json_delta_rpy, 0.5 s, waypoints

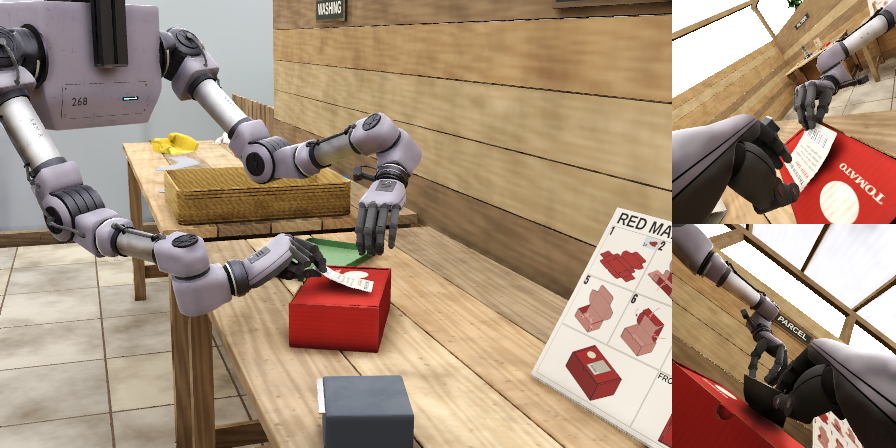R 627 62 121, 42 80 -43, 19 38 91, 0, tips 15 41 124, 21 53 125, 5 51 126, -12 43 56, -28 40 51. L 658 173 143, 10 -25 -96, -37 89 -26, 26, tips 15 -26 124, 22 -67 126, 5 -68 125, -13 -68 122, -33 -69 109. Base. Camera 1552 -941 523, -64 73 -23, 75 66 1

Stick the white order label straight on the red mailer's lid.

{"right": {"position": {"x": -1.8, "y": -4.6, "z": -9.4}, "thumb": {"thumb_x": 0.9, "thumb_y": 11.1, "thumb_z": -3.9}, "index": {"index_x": -0.9, "index_y": -6.5, "index_z": -2.6}, "middle": {"middle_x": 0.0, "middle_y": -5.6, "middle_z": -2.7}, "ring": {"ring_x": 0.1, "ring_y": 0.1, "ring_z": 0.0}, "little": {"little_x": 0.3, "little_y": -0.3, "little_z": 0.3}}, "left": {"position": {"x": 3.9, "y": -4.9, "z": -2.0}, "rotation": {"roll": 0.4, "pitch": -0.1, "yaw": 0.1}, "thumb": {"thumb_x": 0.0, "thumb_y": 0.3, "thumb_z": 0.4}, "index": {"index_x": 0.0, "index_y": -0.6, "index_z": -0.8}, "middle": {"middle_x": 0.0, "middle_y": 0.8, "middle_z": -0.2}, "ring": {"ring_x": -0.4, "ring_y": 0.1, "ring_z": 0.0}, "little": {"little_x": 0.3, "little_y": 0.7, "little_z": 0.0}}, "base": {"forward": 0.1, "left": -0.1, "turn_left": 0.0}}
